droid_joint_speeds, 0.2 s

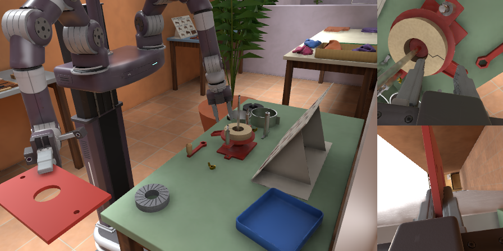R joints 77 31 76 72 -39 -90 90, 297 -585 279, 79 -61 0, 0 -1 -100, 12. L joints -18 39 38 88 -51 9 1, 450 89 147, 19 7 -98, -91 -38 -20, 45. Torso joints 850. Base. Camera 804 -874 622, -43 79 -44, 89 46 -4

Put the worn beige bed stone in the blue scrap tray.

[0.00, 0.00, 0.00, 0.00, 0.00, 0.00, 0.00, 1.00, 0.00, 0.07, 0.24, -0.27, -0.16, -0.02, 0.16, 0.52, 0.000, 0.000, 0.000, 0.00]
